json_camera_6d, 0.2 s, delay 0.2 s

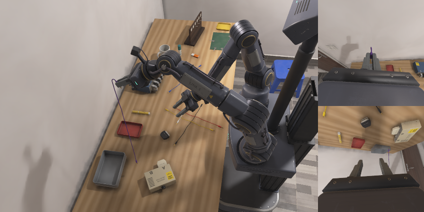R 97 26 1360, -68 58 46, 25 76 -60, 50. L -146 -87 942, -80 25 54, 28 -64 72, 7. Base. Camera 1372, -12 -58 -80
{"right": {"position": [0.097, 0.026, 1.360], "rotation": [0.694, 0.289, 0.660, 0.250, 0.763, -0.597], "gripper": 0.050}, "left": {"position": [-0.146, -0.087, 0.942], "rotation": [-0.524, -0.730, -0.440, 0.285, -0.636, 0.717], "gripper": 0.007}, "base": [0.000, 0.000, 0.000]}

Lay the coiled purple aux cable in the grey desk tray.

{"right": {"position": [0.097, 0.026, 1.360], "rotation": [0.694, 0.289, 0.660, 0.250, 0.762, -0.597], "gripper": 0.050}, "left": {"position": [-0.146, -0.087, 0.941], "rotation": [-0.523, -0.730, -0.440, 0.284, -0.637, 0.717], "gripper": 0.000}, "base": [0.010, 0.005, -0.003]}
